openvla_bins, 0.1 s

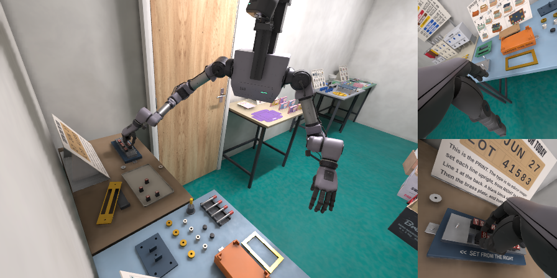R -510 35 1279, -9 86 49, -93 10 -36, 4, tips 14 33 124, 21 58 126, 5 45 63, -12 42 56, -28 40 52. L 435 245 828, -8 86 51, 38 -45 81, 96, tips 15 12 123, 26 -105 124, 5 -106 125, -16 -106 122, -40 -102 103. Base. Camera 795, 8 -86 -51

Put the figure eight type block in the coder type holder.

128 130 129 128 128 128 0 128 128 128 128 128 128 128 128 128 128 128 128 128 128 128 128 128 128 128 128 128 255 128 128 128 128 128 128 128 128 128 128 128 128 128 128 128 128 128 128
